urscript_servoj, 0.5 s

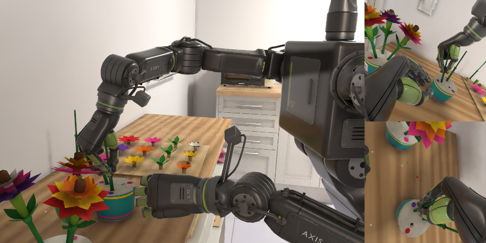R joints 95 2 -98 63 -95 73 -154, 551 46 129, -22 -30 -93, 78 52 -35, 0, tips 14 38 125, 25 51 126, 6 52 124, -10 42 60, -21 40 54. L joints -4 44 -11 127 44 -28 68, 448 142 130, 30 -87 -40, -95 -25 -16, 11, tips 15 -34 124, 21 -60 125, 4 -60 125, -12 -60 122, -28 -62 109. Torso joints 465. Base. Camera 442 786 419, -7 -97 -23, -100 7 1
servoj([1.6668, 0.0269, -1.7155, 1.0934, -1.6553, 1.2792, -2.6905]) # right
rq_move(255) # right
set_thumb([0.014, 0.038, 0.125]) # right
set_index([0.025, 0.051, 0.126]) # right
set_middle([0.006, 0.052, 0.124]) # right
set_ring([-0.010, 0.042, 0.060]) # right
set_little([-0.021, 0.040, 0.054]) # right
servoj([-0.0668, 0.7696, -0.2003, 2.2244, 0.7599, -0.4974, 1.1863]) # left
rq_move(226) # left
set_thumb([0.015, -0.034, 0.124]) # left
set_index([0.021, -0.060, 0.125]) # left
set_middle([0.004, -0.060, 0.125]) # left
set_ring([-0.012, -0.060, 0.122]) # left
set_little([-0.028, -0.062, 0.109]) # left
set_torso([0.465])
set_base([0.000, 0.000, 0.0000])

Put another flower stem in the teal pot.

servoj([1.6642, 0.0277, -1.7167, 1.0930, -1.6569, 1.2772, -2.6912]) # right
rq_move(234) # right
set_thumb([0.014, 0.031, 0.125]) # right
set_index([0.026, 0.057, 0.127]) # right
set_middle([0.006, 0.058, 0.124]) # right
set_ring([-0.010, 0.042, 0.059]) # right
set_index([0.021, -0.059, 0.126]) # left
